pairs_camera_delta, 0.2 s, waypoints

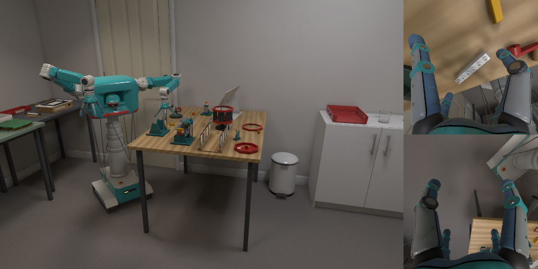R -726 -140 1819, 0 94 35, 81 -20 55, 126, tips 0 -73 123, 72 0 123, 0 72 123, -72 0 123. L -309 -155 2359, 1 94 35, 8 35 -93, 114, tips 0 64 123, 92 0 112, 0 -63 123, -92 0 112. Base. Camera 714, 0 -94 -34

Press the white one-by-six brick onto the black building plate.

R: thumb thumb_x=+0 thumb_y=+0 thumb_z=+0 index index_x=+0 index_y=+0 index_z=+0 middle middle_x=+0 middle_y=+0 middle_z=+0 ring ring_x=+0 ring_y=+0 ring_z=+0 | L: position x=+0 y=+13 z=+5 rotation rx=+0.0 ry=+0.1 rz=+0.0 grip=+1 thumb thumb_x=+0 thumb_y=+0 thumb_z=+0 index index_x=+3 index_y=+0 index_z=-3 middle middle_x=+0 middle_y=+0 middle_z=+0 ring ring_x=-4 ring_y=+0 ring_z=-4 | base forward=+0 left=+0 turn_left=+0.0
